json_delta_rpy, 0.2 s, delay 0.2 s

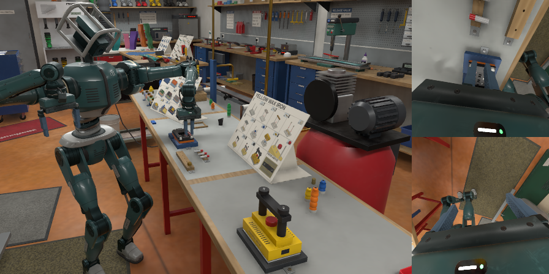R 358 -333 232, 0 0 -100, 0 -100 0, 110. L 458 232 81, -2 0 -100, -53 -85 2, 17. Base. Camera 1484 -847 622, -61 71 -36, 76 65 -1

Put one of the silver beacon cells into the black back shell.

{"left": {"position": {"x": 26.4, "y": -8.1, "z": -15.5}, "rotation": {"roll": -0.3, "pitch": -0.1, "yaw": -0.4}, "grip": 0.52}}
